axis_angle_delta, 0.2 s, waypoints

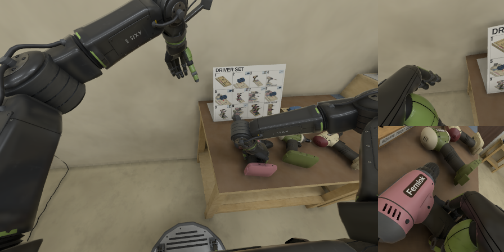R 385 -316 18, -1 0 -100, -8 -100 0, 16, tips 18 28 123, 23 64 125, 5 54 124, -12 54 121, -25 60 109. L 577 -55 326, -10 -37 -92, -93 -30 22, 96, tips 15 10 124, 21 -104 125, 4 -106 126, -12 -104 122, -28 -103 103. Base. Camera 104 -10 541, 70 -6 -71, -9 -100 0

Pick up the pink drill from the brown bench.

right position: 0.1 0.0 2.0; rotation: 0.23 -0.96 0.14 0.6; gripper: 0.1; thumb: 0.2 4.0 -1.9; index: -0.3 -2.4 -0.9; middle: 0.0 -1.0 -0.5; ring: 0.1 -0.5 -0.2; little: -0.2 -0.4 -0.1
left position: -0.1 0.2 -0.1; rotation: 0.20 0.23 0.95 0.3; gripper: 9.1; thumb: 0.0 -0.6 0.2; index: 0.0 0.3 0.1; middle: 0.0 0.3 0.0; ring: 0.0 0.2 0.0; little: 0.0 0.2 0.1
base: 0.0 0.0 0.0
